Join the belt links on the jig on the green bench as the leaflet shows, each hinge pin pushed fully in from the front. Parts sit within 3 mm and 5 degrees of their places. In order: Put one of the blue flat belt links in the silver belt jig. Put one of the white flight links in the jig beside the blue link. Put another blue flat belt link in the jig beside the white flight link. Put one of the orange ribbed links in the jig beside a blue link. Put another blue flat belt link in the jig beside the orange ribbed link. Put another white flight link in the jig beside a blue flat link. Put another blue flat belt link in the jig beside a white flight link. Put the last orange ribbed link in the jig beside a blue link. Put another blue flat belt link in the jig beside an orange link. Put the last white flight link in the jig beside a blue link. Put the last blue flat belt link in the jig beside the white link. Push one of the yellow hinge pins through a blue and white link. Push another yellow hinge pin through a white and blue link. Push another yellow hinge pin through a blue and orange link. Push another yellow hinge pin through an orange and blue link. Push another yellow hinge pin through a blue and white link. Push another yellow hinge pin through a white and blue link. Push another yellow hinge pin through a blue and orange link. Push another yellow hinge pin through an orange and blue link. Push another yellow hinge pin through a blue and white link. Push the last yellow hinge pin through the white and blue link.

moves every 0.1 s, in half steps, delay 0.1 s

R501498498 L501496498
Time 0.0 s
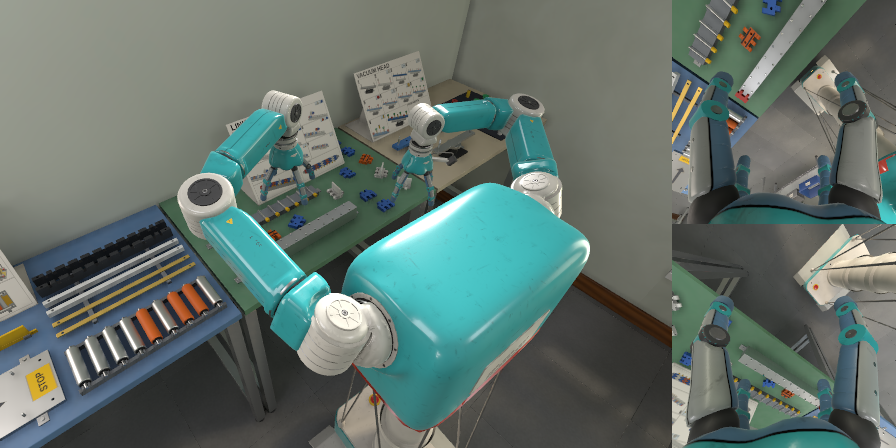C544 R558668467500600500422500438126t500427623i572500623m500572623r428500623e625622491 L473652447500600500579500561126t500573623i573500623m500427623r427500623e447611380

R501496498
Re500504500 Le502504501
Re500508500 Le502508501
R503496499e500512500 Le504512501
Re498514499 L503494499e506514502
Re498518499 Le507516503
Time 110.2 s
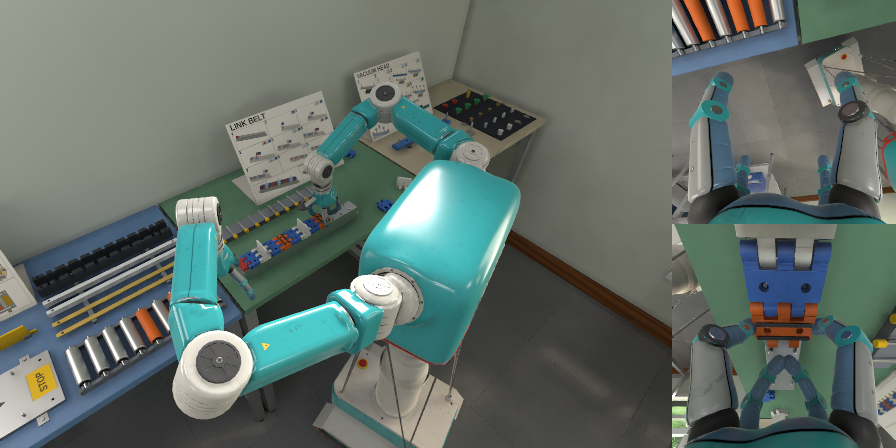C544 R497715491513598512503487599037t500456623i543500623m500507613r494500613e539634528 L441670379500600500527500596126t500573623i573500623m500427623r427500623e462625310

Rt500499500i501500500m500501500r499500500
R501496499t500498500i502500500m500502500r498500500
Rt500497500i502500500m500503500r497500500
Rt500496500i504500500m500508502r492500502
Rt500486500i513500500m500530508r470500508
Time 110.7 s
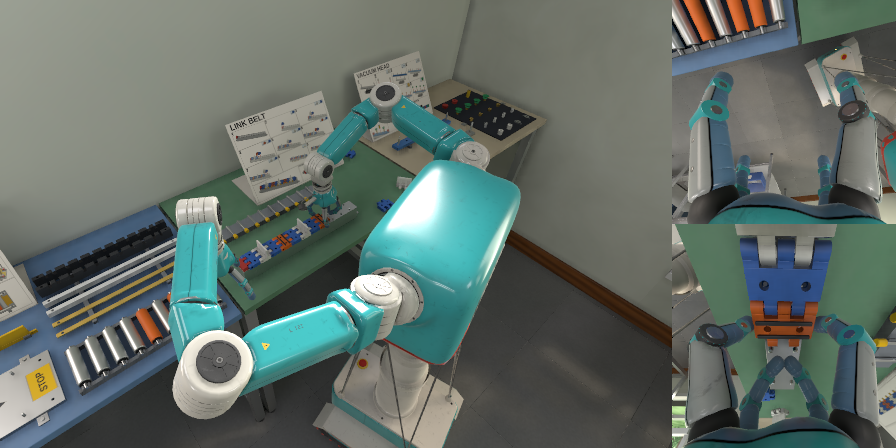C544 R497714491513598512503487599044t500452623i547500623m500510614r491500613e539634528 L441670380500600500527500596126t500573623i573500623m500427623r427500623e462625310

Rt500483499i518500499m500539509r461500509
Rt500491500i511500500m500535507r465500507
Rt500501500i501500500m500522502r477500503
Rt500506500i494500500m500511500r488500500
R500490500t500506500m500506499
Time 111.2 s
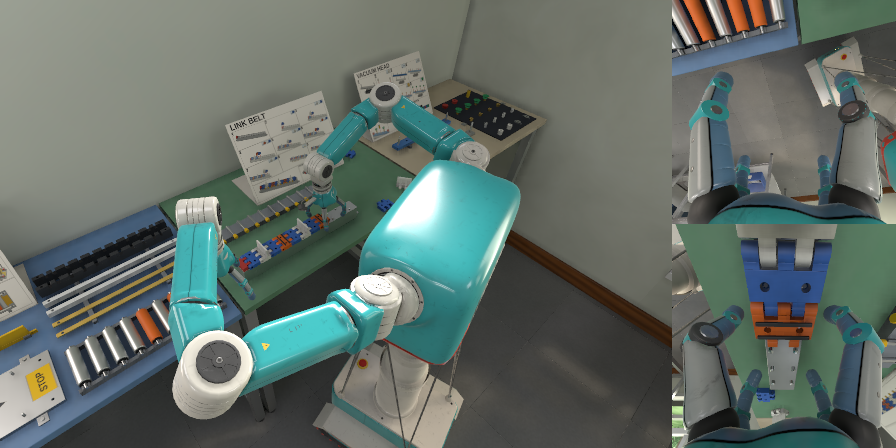C544 R497714490513598512503487599097t500440623i560500623m500550624r450500624e539634528 L441670379500600500527500596126t500573623i573500623m500427623r427500623e462625310

R501476501t500504500i496500500
R501452501e511470502
R503424500m500501500r499500500e515452498
R504402501
R506392503
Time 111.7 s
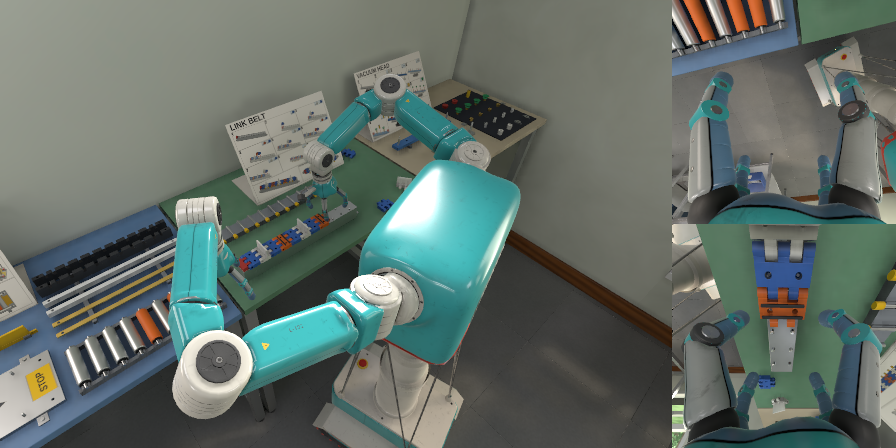C544 R497702491512599512503487599096t500445623i555500623m500554623r446500623e541628528 L441670379500600500527500596126t500573623i573500623m500427623r427500623e462625310

R509388505
R512388508
R516388509501500499500
R518388510
R522392514501498499500e537452495
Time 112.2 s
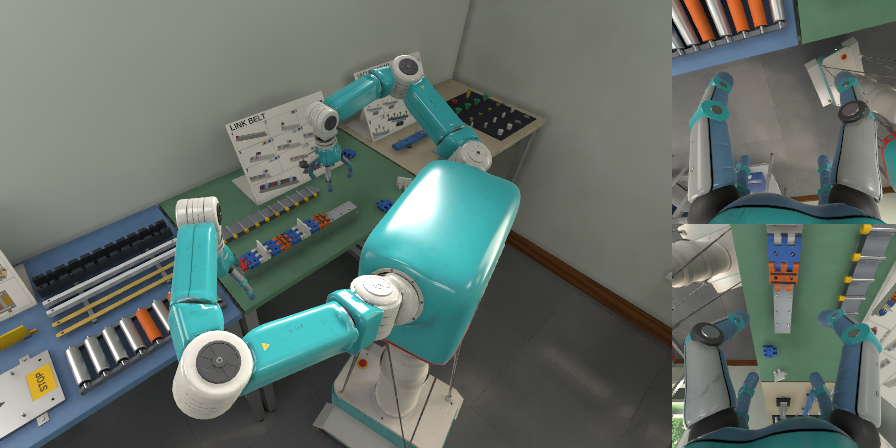C544 R500673492512598512503487599096t500445623i555500623m500555623r446500623e549614528 L441670379500600500527500596126t500573623i573500623m500427623r427500623e462626310

R528394517e539454495
R537400522501498499500e543460501
R545414527503498497500
R556438537503498497500
R569468546503496497500
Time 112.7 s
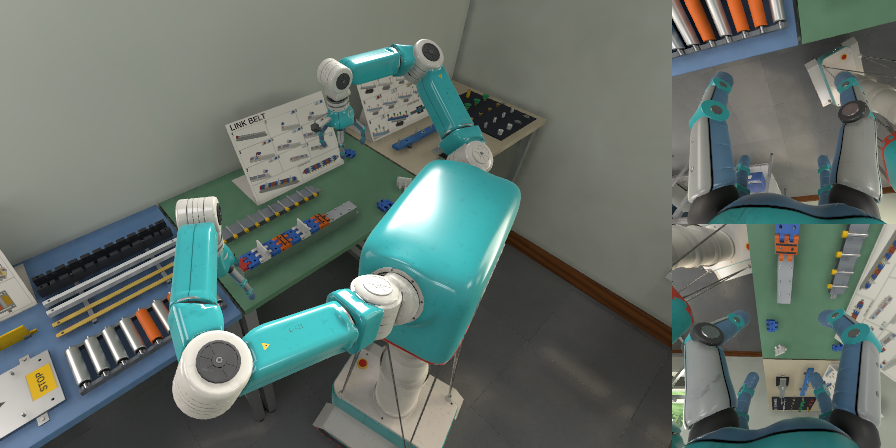C544 R509648498513598514501486599096t500445623i555500623m500555623r446500623e561603529 L441670379500600500527500596126t500573623i573500623m500427623r427500623e462625310

R581486557503496497500
R588494563503494497500
R587496568504494496500
R583496572504494496500
R579498577504494496500
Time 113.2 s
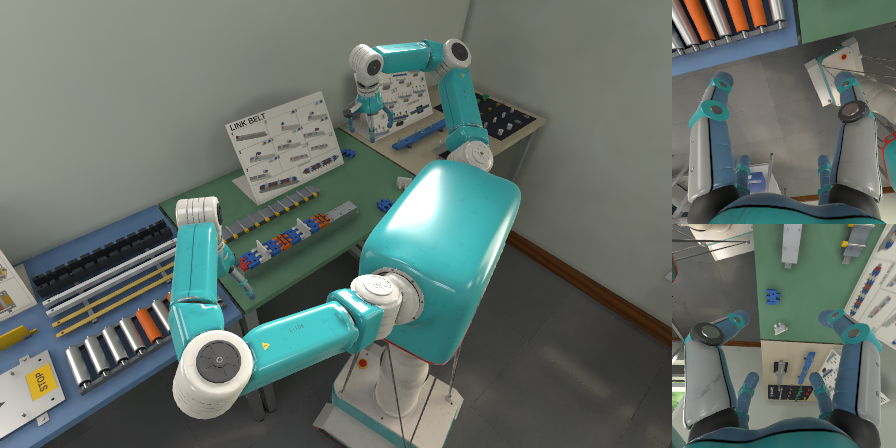C544 R531646515515597517495484599096t500445623i555500623m500555623r446500623e583605538 L441670379500600500527500596126t500573623i573500623m500427623r427500623e462625310

R574498582504494496500
R566496589504494496500e580526507
R553496593504494496500e567524504
R539496600504492496500e548522503
R523498606505492494500e529518504
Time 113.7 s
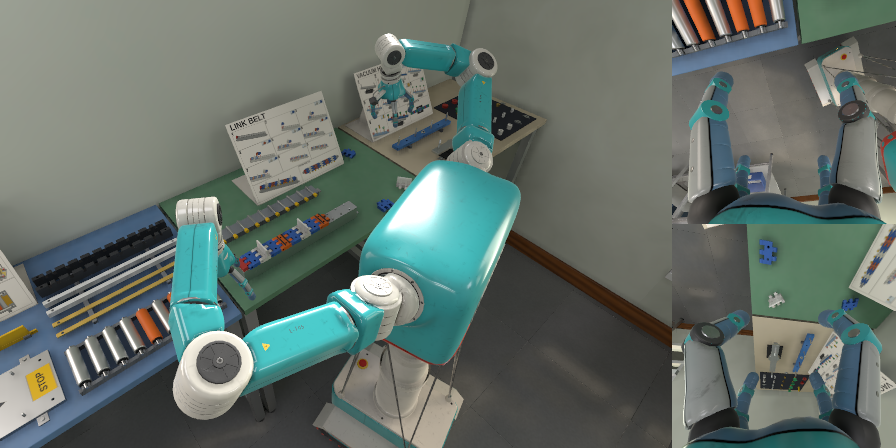C544 R548646538517597520489481598096t500445623i555500623m500555623r446500623e605612542 L441670379500600500527500596126t500573623i573500623m500427623r427500623e462626310

R504500606504492496500e504512504
R489498605505492497500e486506506
R474498603505494497500e466502507
R463500601505494497500e449500508
R453500597505492497500e437500508
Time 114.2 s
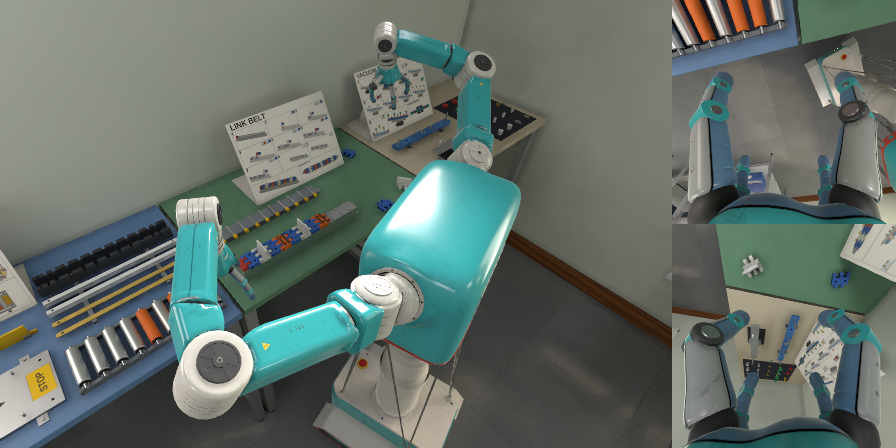C544 R546646567518595525482479596096t500445623i555500623m500555623r446500623e605615543 L441670379500600500527500596126t500573623i573500623m500427623r427500623e462625310

R445500594504492498500e425498505
R441500590504494498500
R438500587504494498500
R440510578504494498500
R448528564504494498500
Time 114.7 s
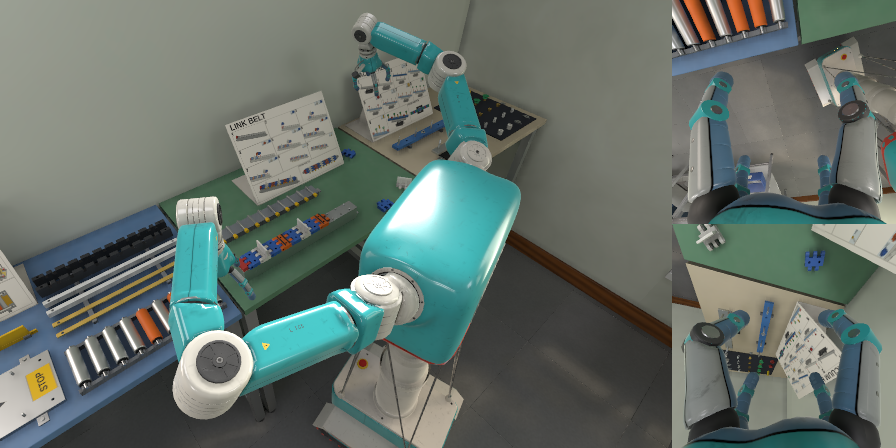C544 R532646592519594529476476594096t500445623i555500623m500555623r446500623e584616544 L441670379500600500527500596126t500573623i573500623m500427623r427500623e462625310

R457552550
R465576541503496500500
R473594533
R479604524503498500500
R484606518e490546508
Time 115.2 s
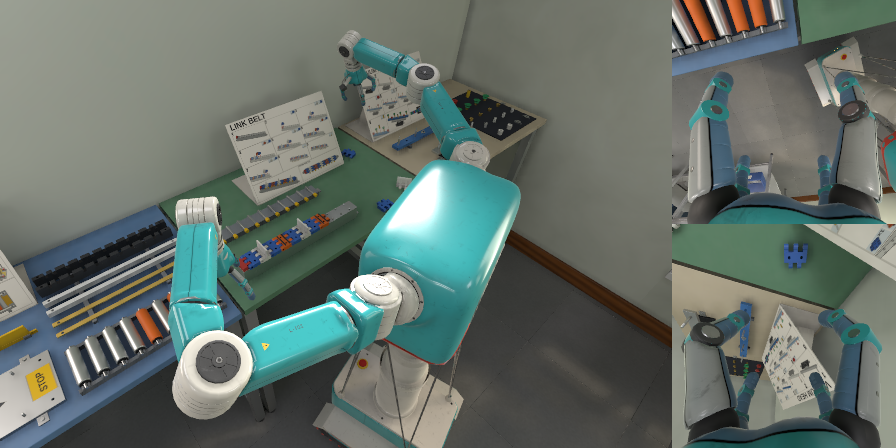C544 R522664605519593531473475593096t500445623i555500623m500555623r446500623e568625544 L441670379500600500527500596126t500573623i573500623m500427623r427500623e462625310

R488606516501498501500e492544506
R491606510
R493606507
R496606507
R497606506
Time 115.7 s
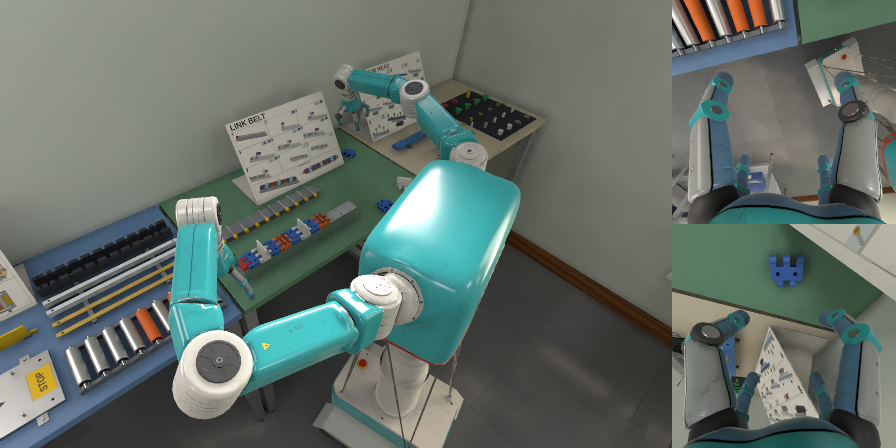C544 R519694608519593532472474592096t500445623i555500623m500555623r446500623e565639546 L441670380500600500527500596126t500573623i573500623m500427623r427500623e462625310

R499596501
R500578500
R501554499
R503528500
R501510499500498500500
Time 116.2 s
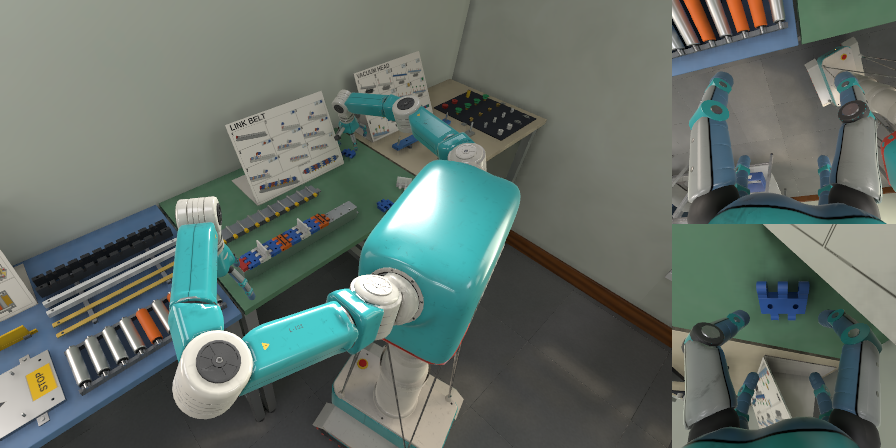C544 R518715609519593532472474592096t500445623i555500623m500555623r446500623e561652545 L441670380500600500527500596126t500573623i573500623m500427623r427500623e462625310

R501502499
R501502499
hold
hold
hold
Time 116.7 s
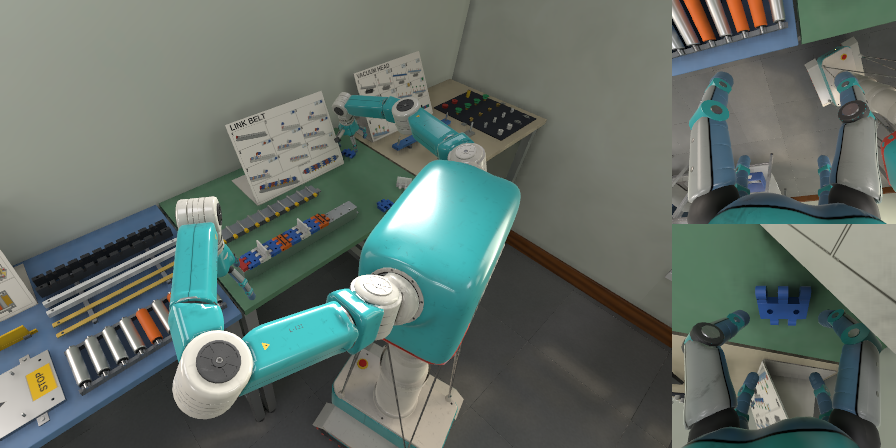C544 R518717609519593532471474592096t500445623i555500623m500555623r446500623e561653545 L441670379500600500527500596126t500573623i573500623m500427623r427500623e462625310

R504504501
R507514504
R507524504500502500500
R504528504t500504500i496500500m500496500r504500500
R501524501t500512500i488500500m500488500r512500500
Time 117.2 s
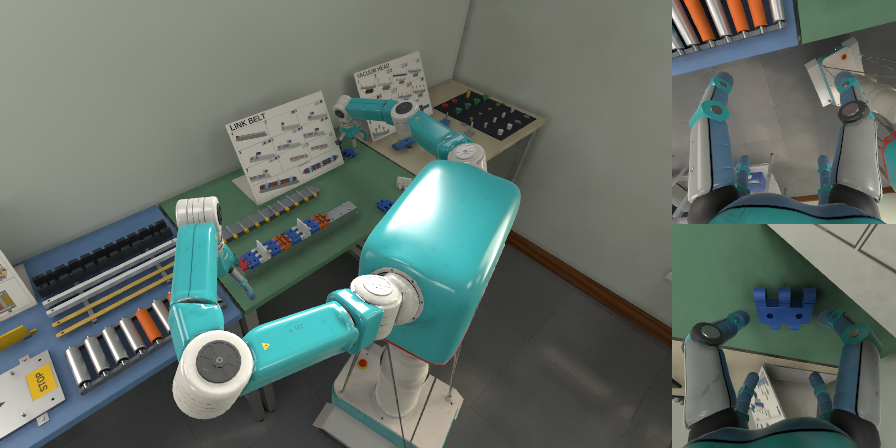C544 R519721610519593532472474592096t500445623i555500623m500555623r446500623e561656545 L441670380500600500527500596126t500573623i573500623m500427623r427500623e462625310

R503516500i488500500m500488500r512500500
Rt500509500i488500500m500488500r512500500
Rt500493500i501500500m500488500r512500500
R501498499m500488500r512500500
Rm500488500r512500500
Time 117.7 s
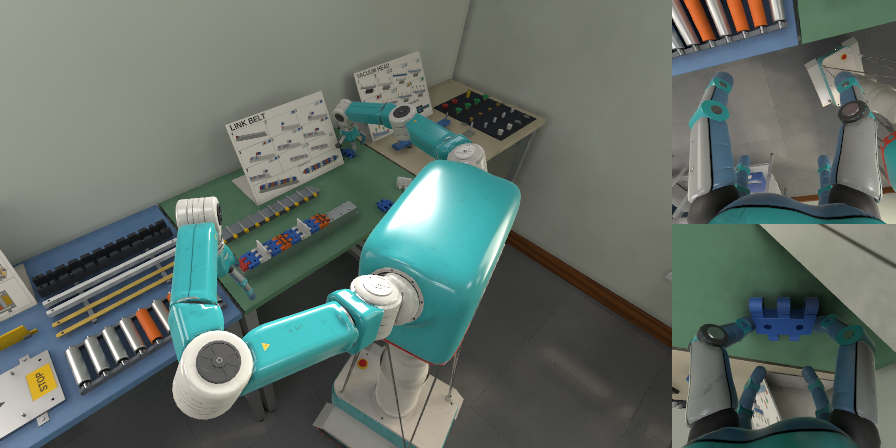C544 R519724610519593532472474592074t500451623i546500623m500538623r462500623e559658544 L441670379500600500527500596126t500573623i573500623m500427623r427500623e462625310

Rt500506500i492500500m500494499r506500499
Rt500521498i473500495m500480493r520500493
Rt500504500i498500500m500497500r503500500
Rt500507499i490500498m500492498r508500498
Rt500519497i475500493m500484493r516500493
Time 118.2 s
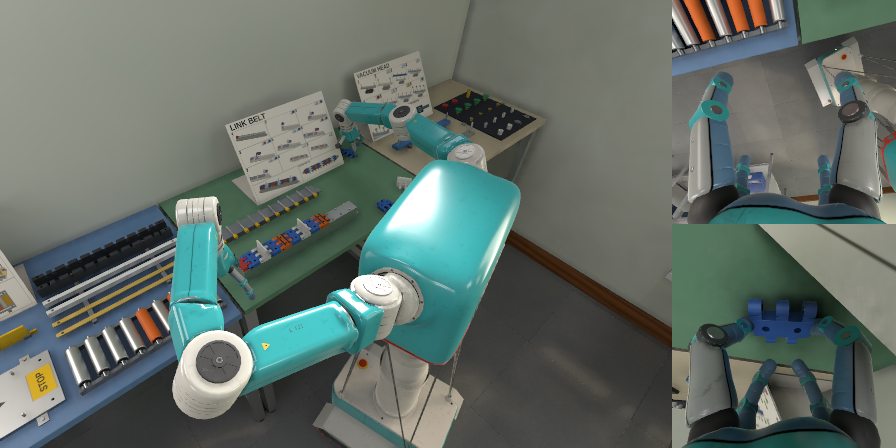C544 R519724610519593532472474592057t500452623i543500623m500523621r477500621e559659544 L441670380500600500527500596126t500573623i573500623m500427623r427500623e462625310

Rt500530493i459500484m500470482r530500482
R501494499t500531492i460500484r526500483
R500482500m500487492r513500492
R503466500i463500485m500491495r509500495
R512444489500504500500e535448515
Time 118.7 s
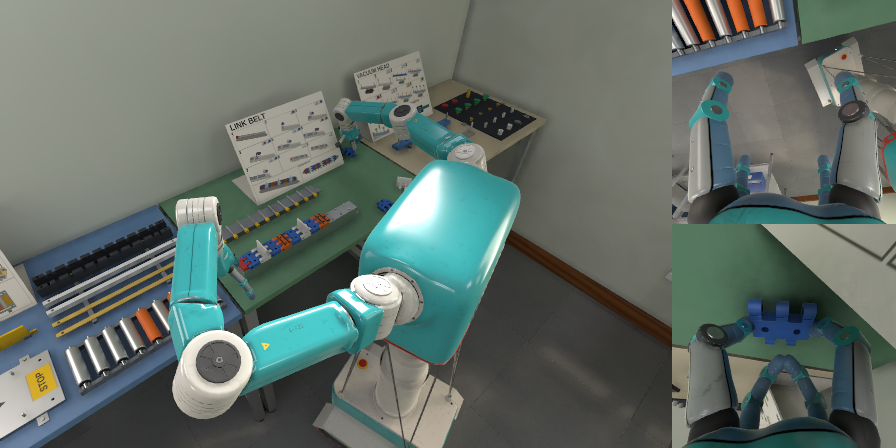C544 R519722610519593532472474592039t500453623i540500623m500506613r495500613e560658544 L441670380500600500527500596126t500573623i573500623m500427623r427500623e462625310

R524428473500508500500
R524422446500510500500
R516426426500512500500
R504436409500512500500
R490446400499512501500
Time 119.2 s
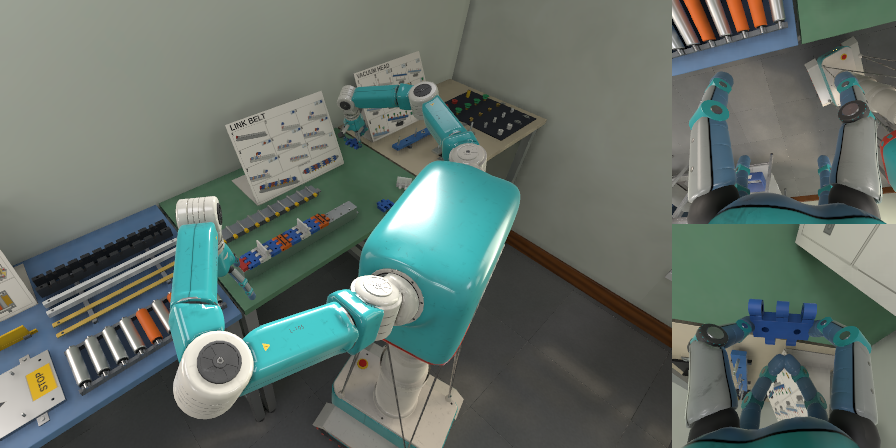C544 R524705597522593530480474594039t500453623i540500623m500506614r495500613e573642549 L441669379500600500527500596126t500573623i573500623m500427623r427500623e462626310

R483456396499510501500
R479464395497510500500e497470495
R475470394499508499500
R473476392499508499500
R472480391499508501500
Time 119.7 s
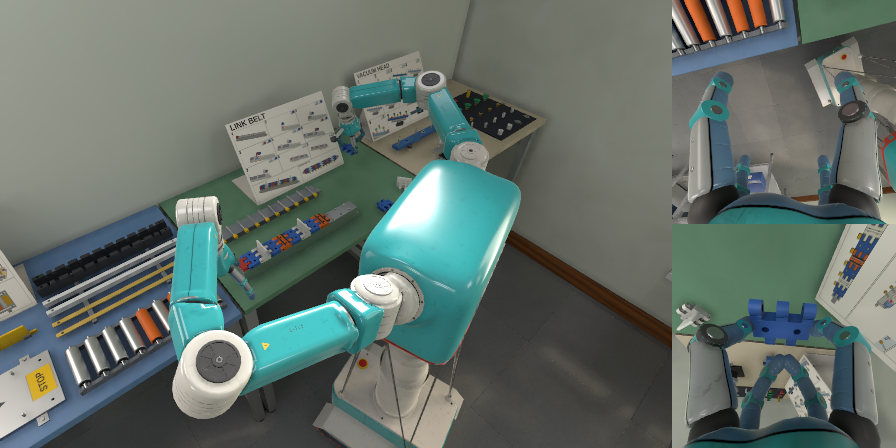C544 R519695569524593528488475596039t500453623i540500623m500506614r495500613e576632548 L441670379500600500527500596126t500573623i573500623m500427623r427500623e462625310

R472484391499506501500i462499485
R470486390499506501500i462499485e458488484
R473490390i462499485e452490481
R474494391499504499500i462498485e449492479
R474498391497506500500i463498485
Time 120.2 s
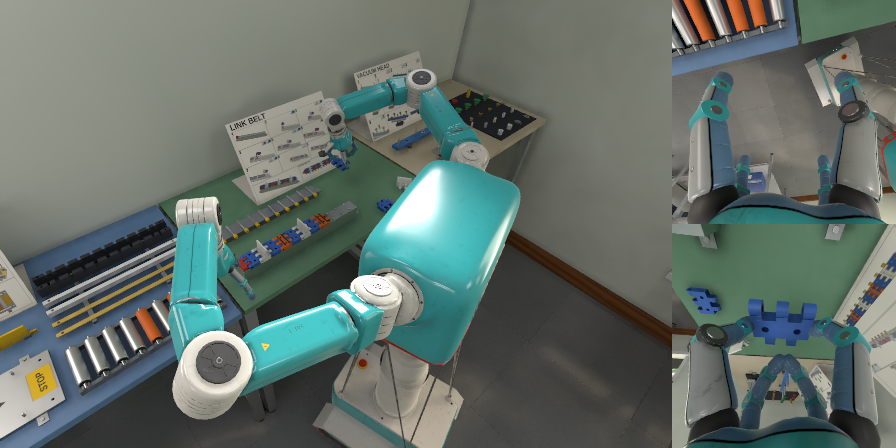C544 R511693540525593526493475597039t500453623i540500623m500506614r495500613e567630545 L441670379500600500527500596126t500573623i573500623m500427623r427500623e462626310

R476504389i463498485
R479510389499504501500i463498485
R482516392500504500500i462498485
R483524393500504500500i462498485
R488536403499504501500i463498485e443514462
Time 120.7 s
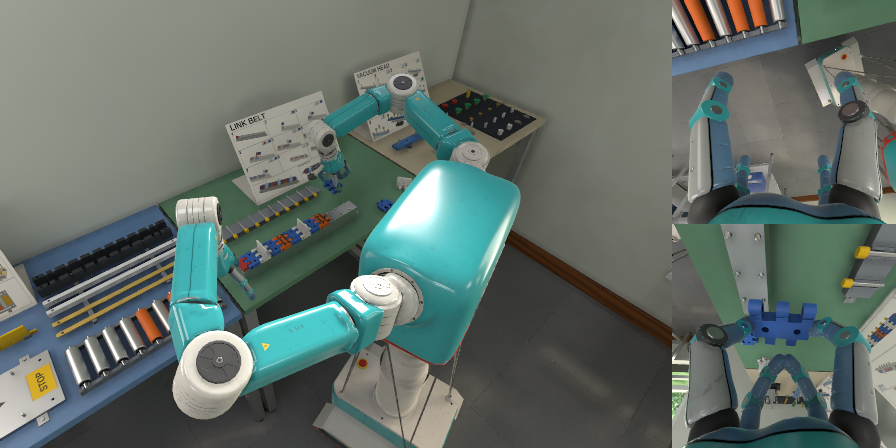C544 R505696511527593525497475597039t500453623i540500623m500506614r495500613e551631537 L441670379500600500527500596126t500573623i573500623m500427623r427500623e462626310

R493548418i463498485
R497544452i463498485
R500534479i463498485
R503518494i463498485
Ri463497485
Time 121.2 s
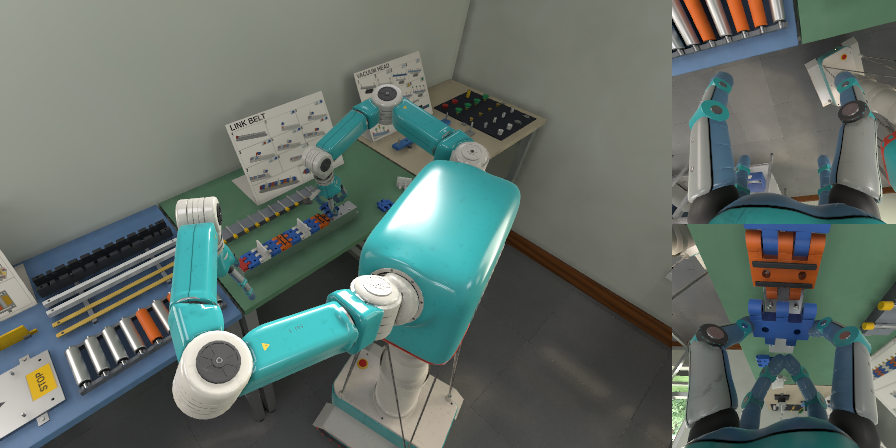C544 R504707497527593524499476597039t500453623i540500623m500506614r495500613e540636530 L441670380500600500527500596126t500573623i573500623m500427623r427500623e462625310

Ri463497485
Ri463497485
R500498500497500500500i463497485
R500502500496500502500i463497485
R499506501495498503500i463497485
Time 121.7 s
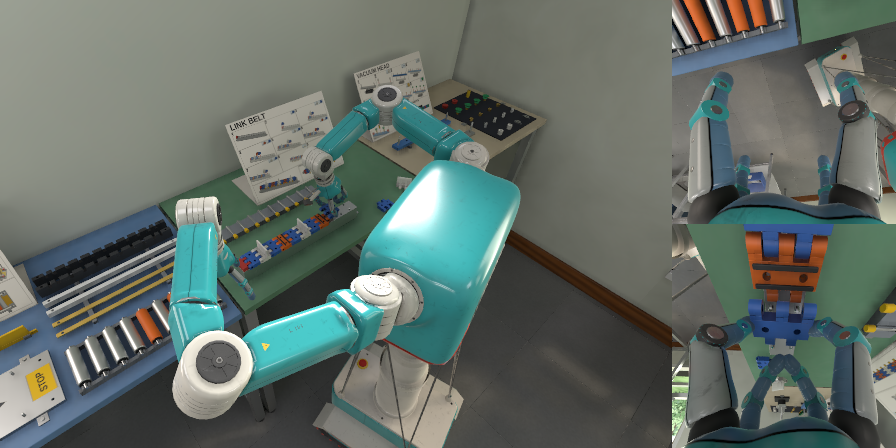C544 R503707497527594522499477597039t500453623i540500623m500506614r495500613e540637530 L441670379500600500527500596126t500573623i573500623m500427623r427500623e462625310

R499508501495496503500i463497485
R500508500496498502500i463497485
R501508499497500500500i463497485
R500508500i463497485
R500510500i463496485
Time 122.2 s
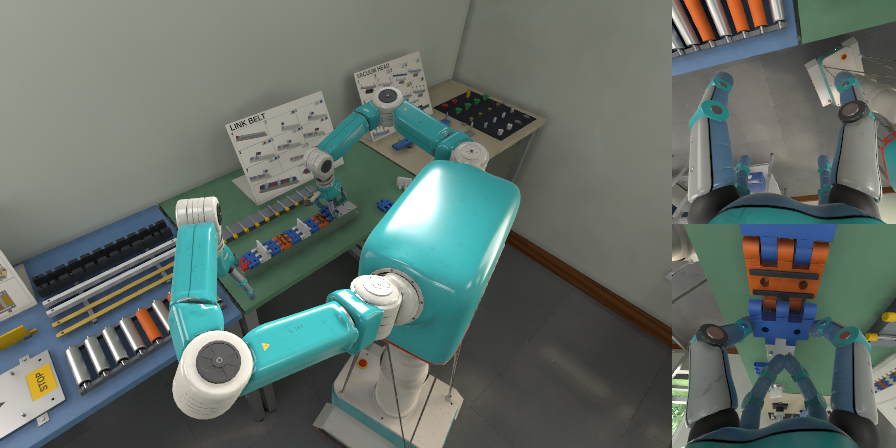C544 R503710497525595519498481598039t500453623i540500623m500506614r495500613e541639531 L441670379500600500527500596126t500573623i573500623m500427623r427500623e462625310

R501510499i463496485
R503510500i463496485
R503508500i463496485
R501506499i463496485
Ri463496485
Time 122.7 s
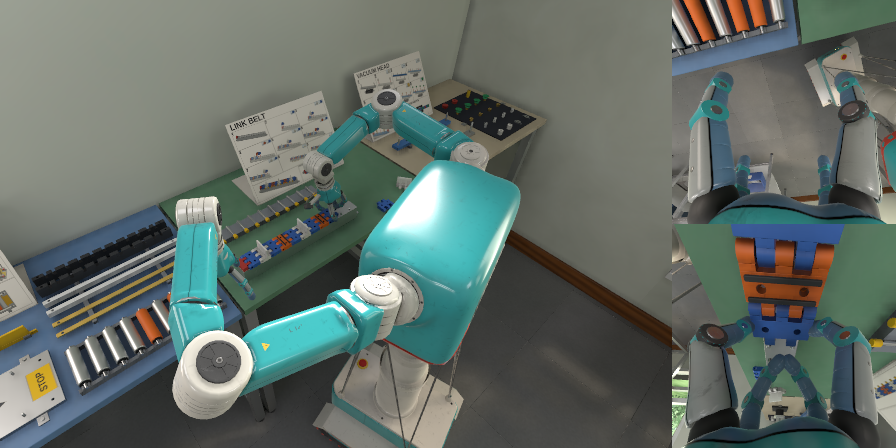C544 R503713497525595519498481598039t500453623i540500623m500506614r495500613e541641531 L441670379500600500527500596126t500573623i573500623m500427623r427500623e462625310

Ri463496485
Ri463496485
Rt500529493i464497487
Rt500514498i482498496m500495497r504500497
R501496499t500499500i500500501m500500501r500500501
Rt500498500i501500500m500501500r499500500
Rt500498500i502500500m500502500r498500500
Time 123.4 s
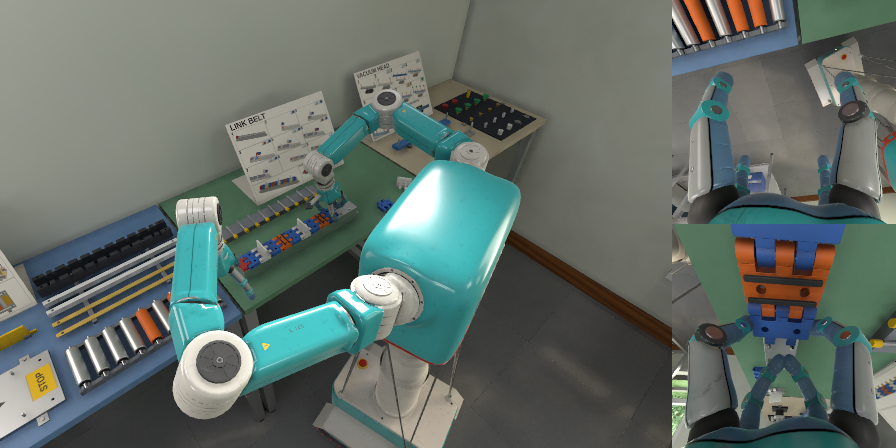C544 R503713497525595519498481598043t500451623i542500623m500507615r493500615e541641531 L441670380500600500527500596126t500573623i573500623m500427623r427500623e462625310

Rt500497500i503500500m500503500r497500500
Rt500493500i508500500m500517504r483500504
Rt500485500i518500500m500537508r463500508
Rt500488500m500539508r460500508
Rt500496500i507500500m500531504r469500505
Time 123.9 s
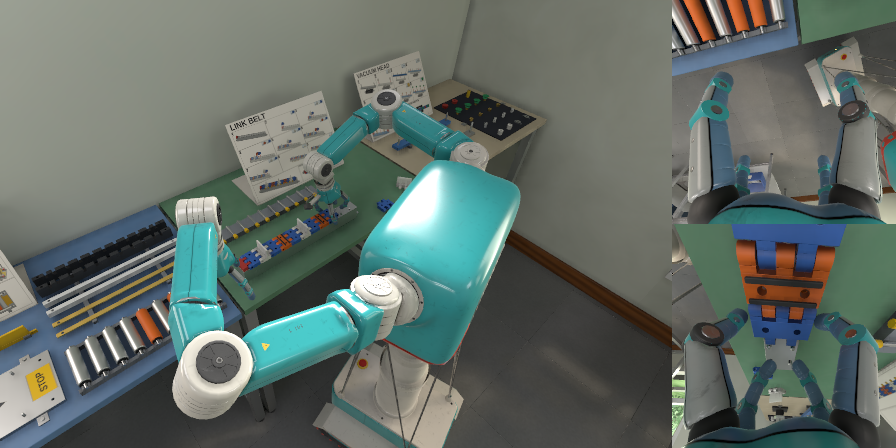C544 R503713497525595519498481598077t500440623i554500624m500530621r471500621e541641531 L441670379500600500527500596126t500573623i573500623m500427623r427500623e462625310

Rt500504500i498500500r482500501
Rt500506500i496500500m500508499
R501492501t500507500
R501480501m500503500
R506470505500498500500r499500500
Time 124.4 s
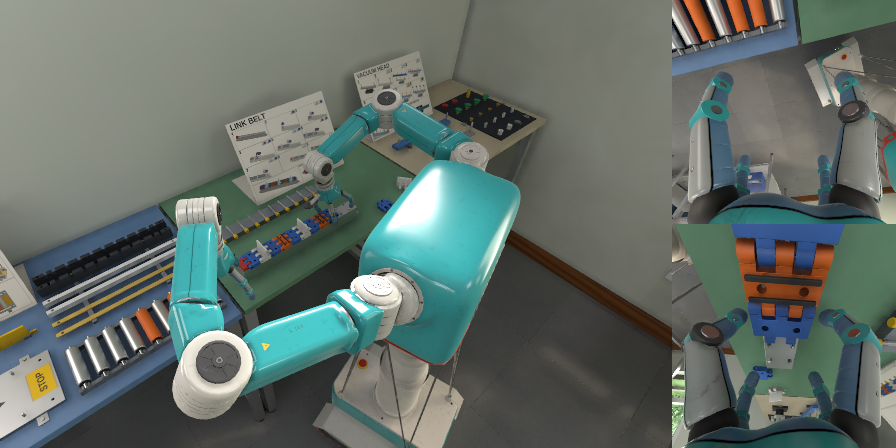C544 R503712497525595519498481598096t500444623i555500623m500553623r447500624e541641531 L441670379500600500527500596126t500573623i573500623m500427623r427500623e462625310

R521470524500492500500
R538476548501486501500
R558482571503482500500
R568488583504480498500
R573490587504478498500e593482546
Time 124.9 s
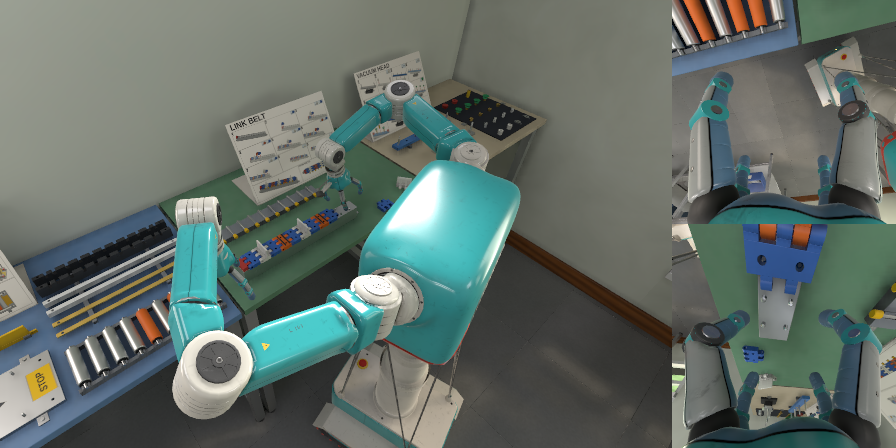C544 R512707509523595523487480597096t500445623i555500623m500555623r446500624e551636538 L441670380500600500527500596126t500573623i573500623m500427623r427500623e462625310

R577492585503478500500e601480540
R578494581503480500500
R579496579504480498500
R583496578504480498500
R588498576503482500500
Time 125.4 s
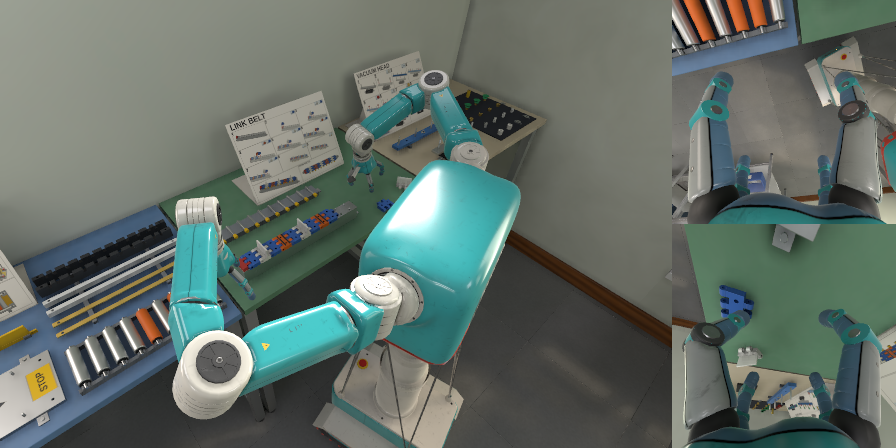C544 R533706531518594529468477592096t500445623i555500623m500555623r446500624e579632548 L441670379500600500527500596126t500573623i573500623m500427623r427500623e462625310

R590500570503482500500
R594500569504480498500
R595502564504480498500
R594506560504482498500
R589512553503482500500
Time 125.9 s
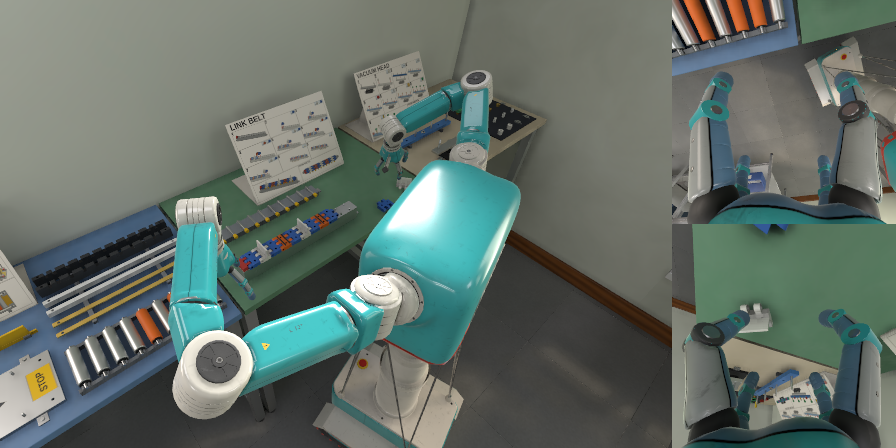C544 R557707549512593534452475584096t500445623i555500623m500555623r446500624e612630547 L441670379500600500527500596126t500573623i573500623m500427623r427500623e462625310

R577514545503484500500
R554514530503488500500
R529514515
R510508507500498500500
hold
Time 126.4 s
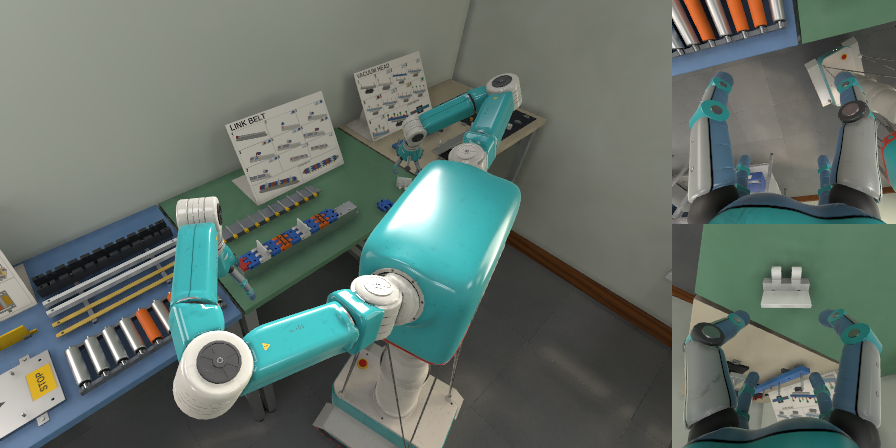C544 R571711558508593537444473578096t500445623i555500623m500555623r446500624e631629539 L441670379500600500527500596126t500573623i573500623m500427623r427500623e462625310

hold
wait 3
R499498499
hold
hold
R498508496
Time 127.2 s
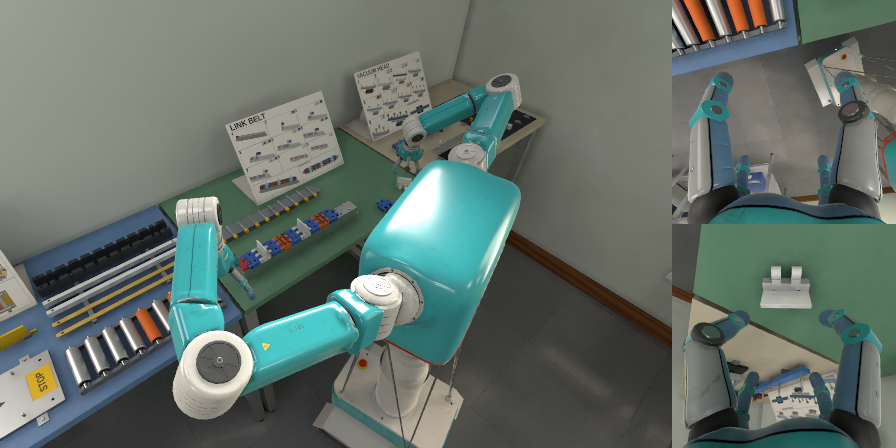C544 R571711558507593537444473578096t500445623i555500623m500555623r446500624e631629539 L441670379500600500527500596126t500573623i573500623m500427623r427500623e462625310

R498520493500502500500
R498532496
R499540499
R501542501
R502538504t500504500i496500500m500496500r503500500
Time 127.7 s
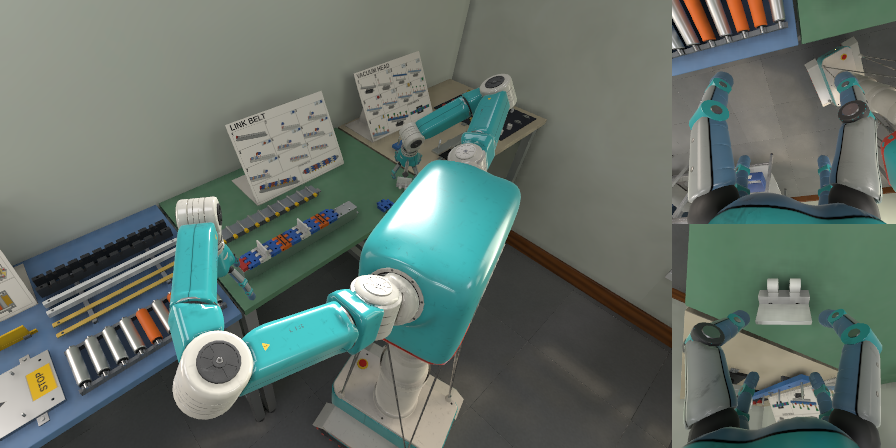C544 R570718557508593537444474579096t500445623i555500623m500555623r446500624e627631542 L441670379500600500527500596126t500573623i573500623m500427623r427500623e462625310

R502528504t500512500i488500500m500488500r511500500
R501518501
R500508500t500508500i488500500m500488500r511500500
Rt500493500i501500500m500488500r511500500
Rm500488500r512500500
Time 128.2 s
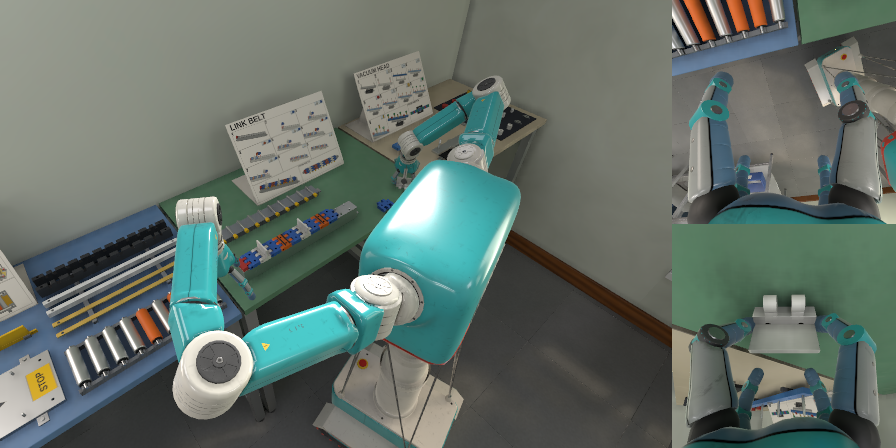C544 R570725558508593537445474579076t500455623i546500623m500544623r456500624e624633544 L441670379500600500527500596126t500573623i573500623m500427623r427500623e462625310

Rm500488500r513500500
Rt500505499i492500499m500494498r507500498
Rt500520498i473500495m500480493r520500493
Rt500508500i494500500m500496500r504500500
Rt500507500i492500499m500494499r507500499
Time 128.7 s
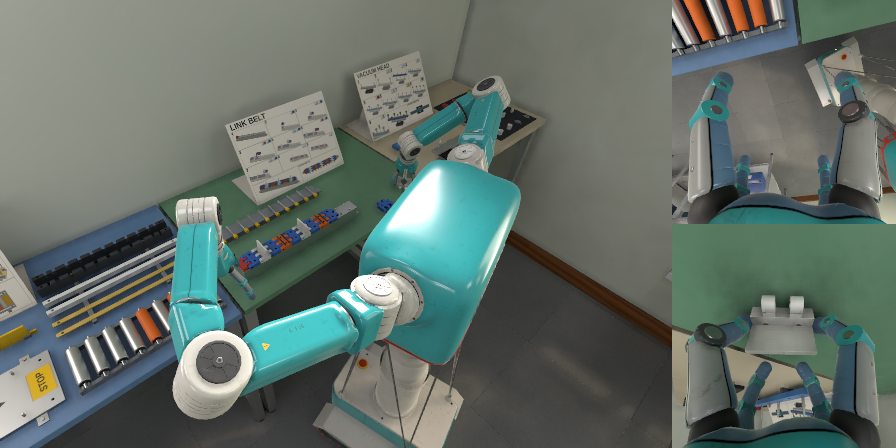C544 R570725558508593537445474579062t500452623i542500623m500528621r472500622e624633544 L441670379500600500527500596126t500573623i573500623m500427623r427500623e462625310

Rt500519497i476500494m500486494r515500493
Rt500529493i460500485m500471483r529500482
R503496500t500531492i459500483m500473483r527500482
R501482501m500485491r515500491
R497466500500498500500i461500484m500491496r509500496
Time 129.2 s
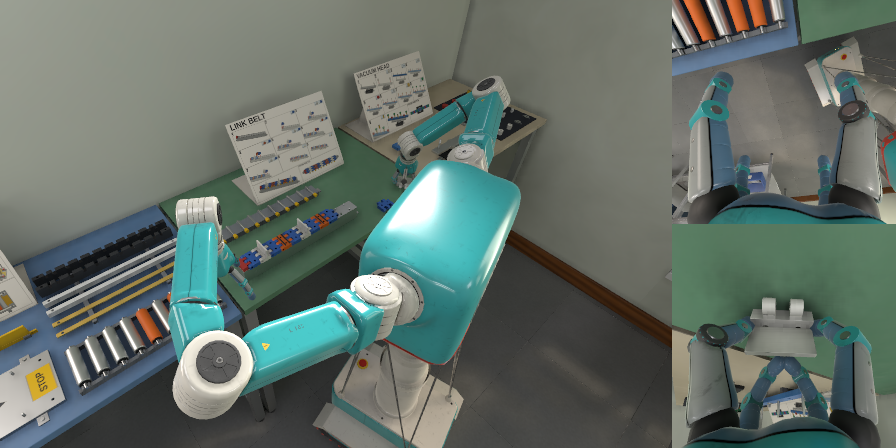C544 R571725558508593537445474579039t500454623i540500623m500506613r494500612e624633544 L441670379500600500527500596126t500573623i573500623m500427623r427500623e462625310

R483448495500486500500m500491495
R464440492500470500500
R438444488500452500500r509500493
R421452483501436499500
R412464478501430499500
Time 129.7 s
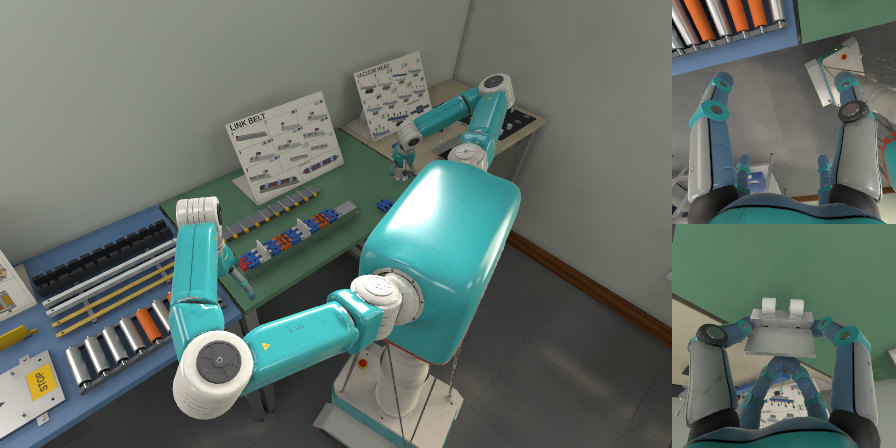C544 R563713557500593538429473565039t500454623i540500623m500506614r495500614e626630542 L441670379500600500527500596126t500573623i573500623m500427623r427500623e462625310

R411474474500430500500e458492514
R412480466500428500500e453492514
R413482459500428500500e454498515
R417490449500430500500
R419494443500430500500
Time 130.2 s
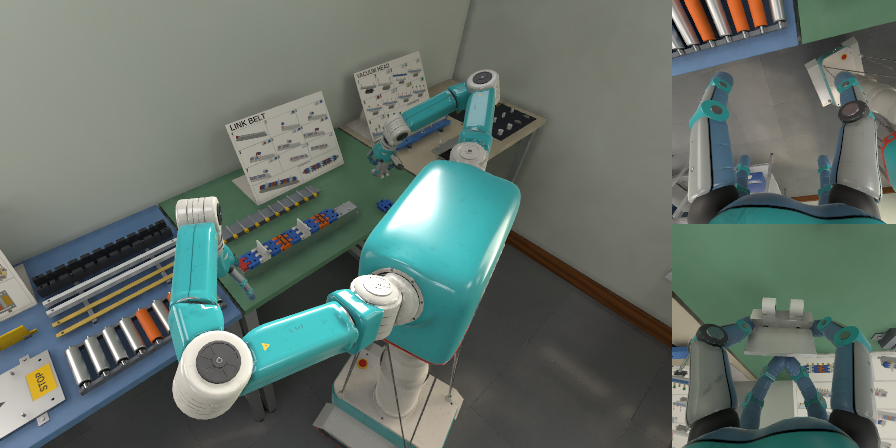C544 R538707548477592531404473508039t500454623i540500623m500506614r495500614e615629546 L441670379500600500527500596126t500573623i573500623m500427623r427500623e462625310

R424496437500428500500
R430496431500428500500
R435496423501428501500
R442498418501430501500e441500506
R450498415499430501500e438498500
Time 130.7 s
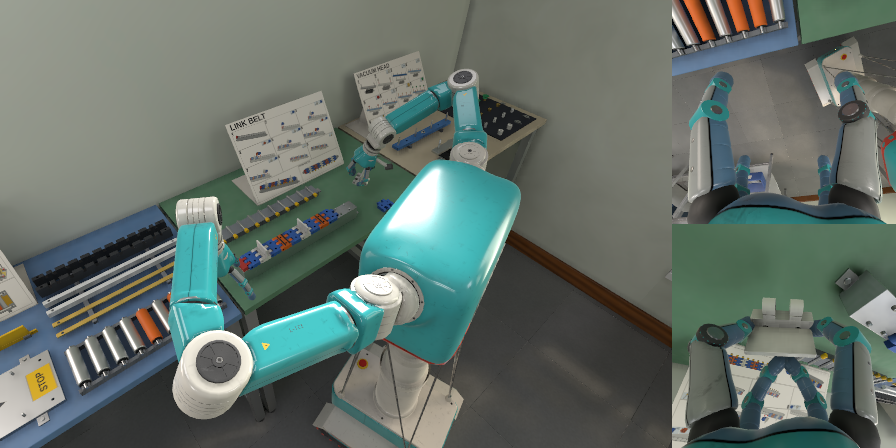C544 R518706531462592511420473447039t500454623i540500623m500506614r495500614e600631549 L441670379500600500527500596126t500573623i573500623m500427623r427500623e462625310

R456496412499428501500
R463496410500428500500
R468498410500428500500
R474498415499434501500
R481498429499442501500i461499484
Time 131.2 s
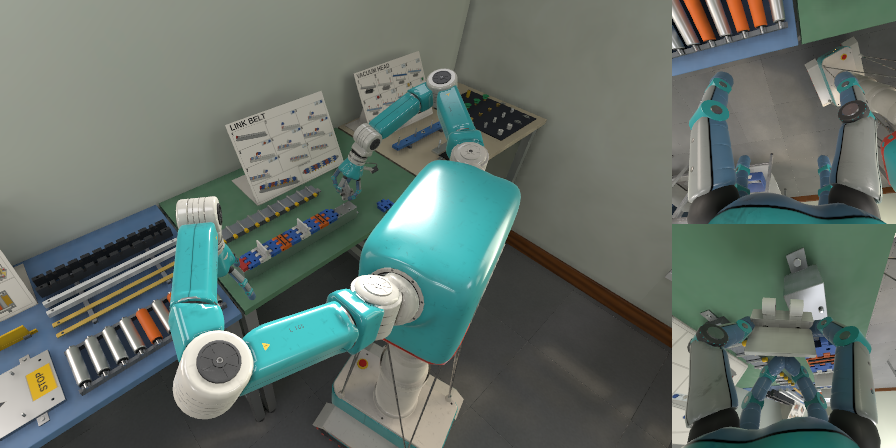C544 R506706507463592485470473409039t500454623i540500623m500506614r495500614e583631549 L441670379500600500527500596126t500573623i573500623m500427623r427500623e462625310

R487500448499458501500i461499484
R496502469500474500500i461499484
R499502486i462499484
Ri462498484
Ri462498484
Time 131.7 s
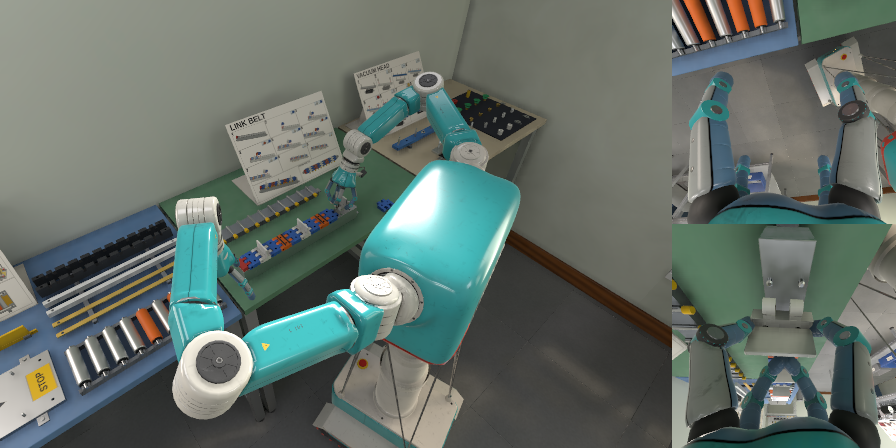C544 R503706495470591473501472404039t500454623i540500623m500506614r495500614e574633548 L441670379500600500527500596126t500573623i573500623m500427623r427500623e462625310

Ri461498484
Ri461498484
Ri462498484
Ri462498484
R503496500i462498484
Ri462498484
Ri462498484
Ri462498484
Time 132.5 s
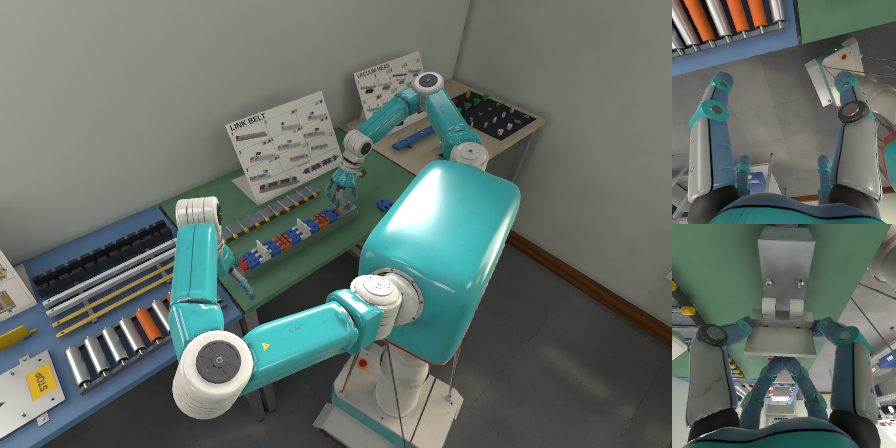C544 R503706495469591473501472404039t500454623i540500623m500506614r495500614e575633548 L441670379500600500527500596126t500573623i573500623m500427623r427500623e462625310

Ri462498484
R500490500i462498484
R500478500i462498484
Ri462498484
R503504500i462498484
R503516500i462498484
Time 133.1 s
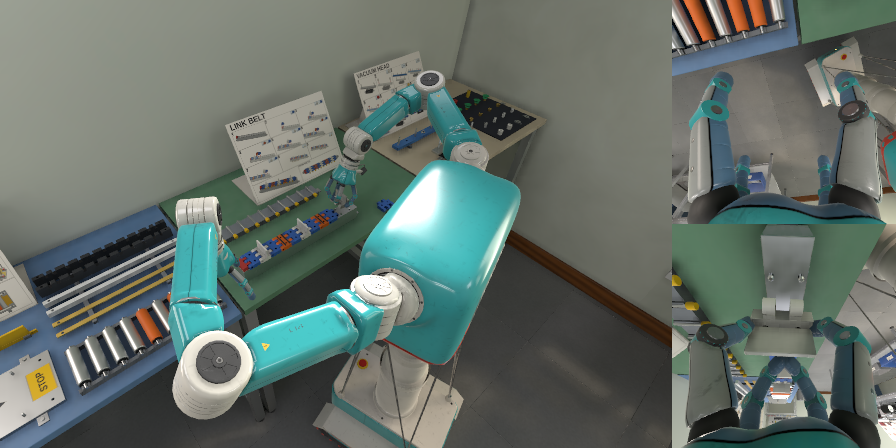C544 R503704495469591473501472404039t500454623i540500623m500506614r495500614e575632548 L441670379500600500527500596126t500573623i573500623m500427623r427500623e462625310

R501510499i462498484
Ri462497484
Ri462497484
Ri462497484
R500498497500498500500i462497484
R498502493503498500500i462497484
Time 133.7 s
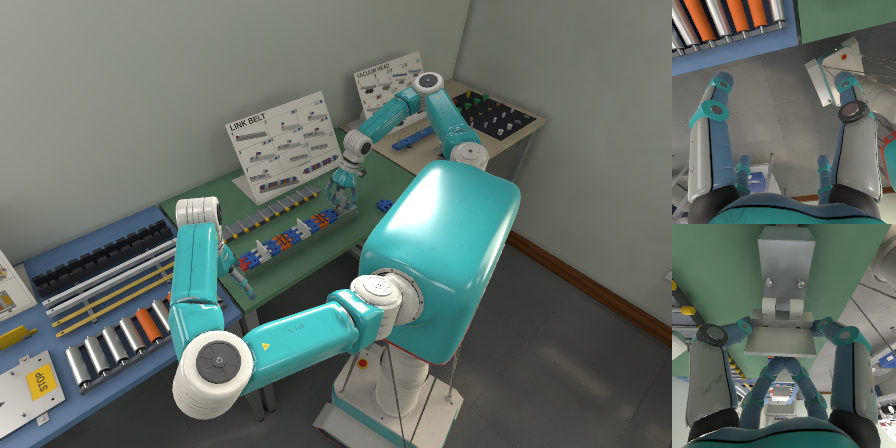C544 R503706495469591473501472404039t500454623i540500623m500506614r495500614e575633548 L441670379500600500527500596126t500573623i573500623m500427623r427500623e462625310

R497504492504498498500i462497484e480494493
R495502490504498498500i462497484
R497504492504498498500i462497484
R498506493504498498500i462497484
R497506495i462497484
